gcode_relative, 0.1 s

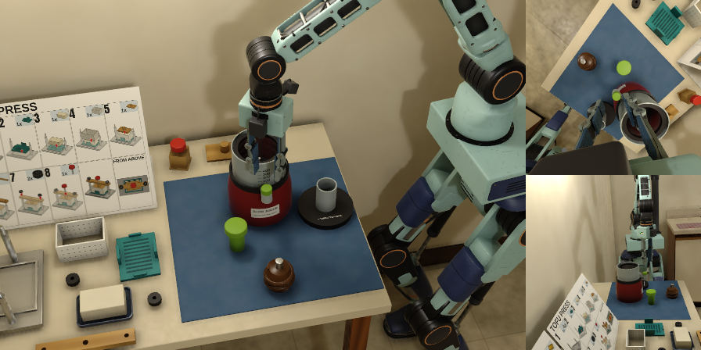R 526 -15 237, 1 0 -100, 76 -65 1, 42. Camera 837 1043 1320, -19 -68 -71, -96 29 -2

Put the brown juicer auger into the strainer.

G91 G1 X2.7 Y23.8 Z-13.3
